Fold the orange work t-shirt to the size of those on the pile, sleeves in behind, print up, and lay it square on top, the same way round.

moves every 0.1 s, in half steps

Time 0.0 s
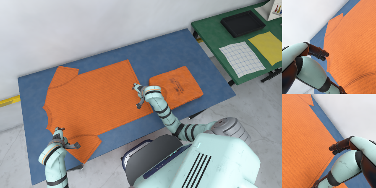C567 R505700334500600500446500584081t513490603i518589604m503590605e564703282 L415699272500600500554500416081t513510603i518411604m503410605e438690188

R503498500 L503496500
Re518500525
Re546496564
Re563488589
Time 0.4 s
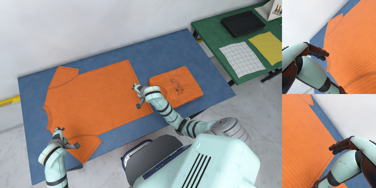C567 R505700334501600500446500584081t513490603i518589604m503590605e568703289 L415699272500600500554500416081t513510603i518411604m503410605e438690189

Re564474599
Re562460604
Re558442608
Re553426609
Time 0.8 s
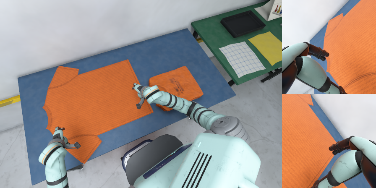C567 R505700335501600501446499584081t513490603i518589604m503590605e582694311 L415699272500600500554500416081t513510603i518411604m503410605e438690189

Re545410606
Re534398597
Re523390586
Re512384574
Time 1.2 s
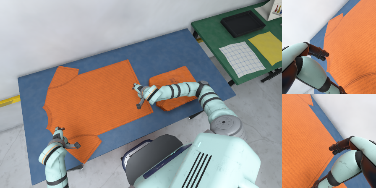C567 R505700335500600501446499584081t513490603i518589604m503590605e589673332 L415699272500600500554500416081t513510603i518411604m503410605e438690188

Re502380564
Re491380552
Re482382539
Re477386528
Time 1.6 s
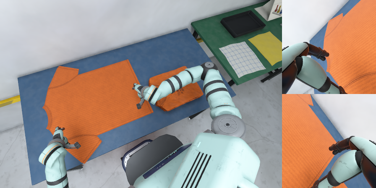C567 R505700334500600501446499584081t513490603i518589604m503590605e587648344 L415699272500600500554500416081t513510603i518411604m503410605e438690188

Re470390518
R504496499e460390507
R506494500499502499500e458402499
R513486499499506496500e475430496
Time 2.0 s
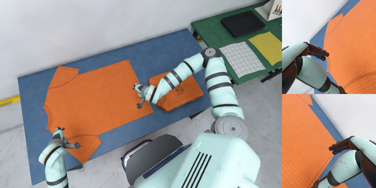C567 R506699335501600500447500585081t513490603i518589604m503590605e579624346 L415699272500600500554500416081t513510603i518411604m503410605e438690188

R521478496500510492500e489460497
R528474495499514487500
R531472495500518486500
R533468494502520484500
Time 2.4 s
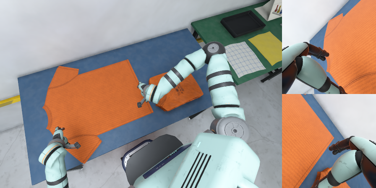C567 R512694334509600500457504590081t513490603i518589604m503590605e577616345 L415699272500600500554500416081t513510603i518411604m503410605e438690189

R536466494500520483500
R538464494499522482500
R540462493501524480500
R543462493501522480500
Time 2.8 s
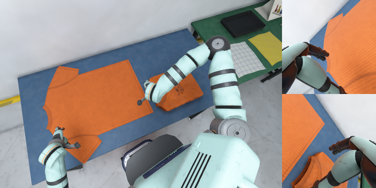C567 R521687333522597497474508596081t513490603i518589604m503590605e575606342 L415699272500600500554500416081t513510603i518411604m503410605e438690189

R543462493501522480500
R541462494501524480500
R541462494501524480500
R540464495499522482500
